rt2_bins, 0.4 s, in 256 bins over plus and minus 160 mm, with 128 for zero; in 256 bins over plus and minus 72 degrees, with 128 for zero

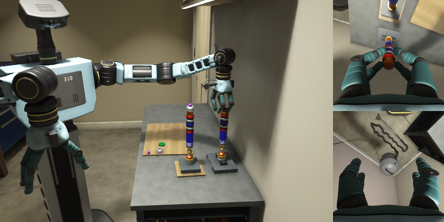R 530 -172 312, 0 0 -100, 0 100 0, 112, tips 19 -66 131, 19 66 131, -19 66 131, -19 -66 131. L 511 523 283, 0 0 -100, -91 42 0, 13, tips 19 17 130, 19 -13 129, -19 -19 131, -19 20 131. Base. Camera 1081 -300 658, -70 62 -36, 67 74 -2

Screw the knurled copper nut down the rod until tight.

0 128 128 128 128 128 128 0 128 128 128 128 128 128 128 128 128 128 128 128 121 138 127 129 128 47 225 128 128 128 128 128 128 128 128 128 128 128 128 128 128 128
